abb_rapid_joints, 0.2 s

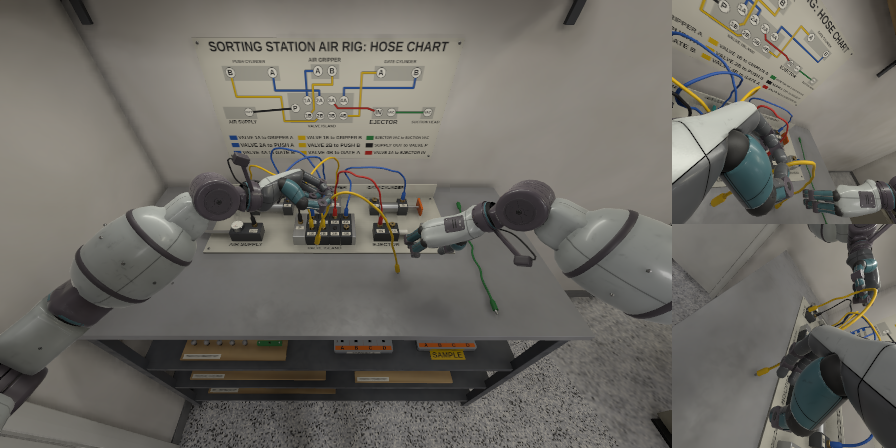R joints 39 64 -39 119 80 -56 -53, 564 -247 124, 37 -5 -93, 8 100 -2, 44, tips 21 26 153, 34 91 154, 9 91 154. L joints 41 45 -38 118 76 -43 68, 596 9 264, -19 -92 -34, -98 14 17, 0, tips 24 -47 134, 28 -65 136, 9 -56 79. Torso joints 563. Base. Head 0 45. Camera 117 0 665, 71 0 -71, 0 -100 0
T_ROB_R: MoveAbsJ [38.5,63.9,-39.1,119.3,79.7,-56.4,-52.8], vmax, fine, tool0;
T_ROB_R: g_MoveTo 44.3;
T_ROB_R: Set_thumb [21.2,26.0,153.0];
T_ROB_R: Set_index [34.1,90.6,154.2];
T_ROB_R: Set_middle [9.4,90.8,154.3];
T_ROB_L: MoveAbsJ [40.7,45.3,-37.9,117.8,76.2,-42.7,67.5], vmax, fine, tool0;
T_ROB_L: g_MoveTo 0.0;
T_ROB_L: Set_thumb [24.2,-46.9,133.6];
T_ROB_L: Set_index [27.8,-64.8,135.7];
T_ROB_L: Set_middle [8.8,-55.9,78.6];
Set_torso [562.5];
Set_base [0.0,0.0,0.0];
Set_head [-0.1,45.0];

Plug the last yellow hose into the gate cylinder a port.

T_ROB_R: g_MoveTo 44.5;
T_ROB_R: Set_thumb [21.4,26.5,153.0];
T_ROB_L: Set_thumb [28.0,-69.0,119.2];
T_ROB_L: Set_index [32.7,-44.8,120.4];
T_ROB_L: Set_middle [8.8,-56.3,78.1];
Set_base [0.1,0.0,0.0];
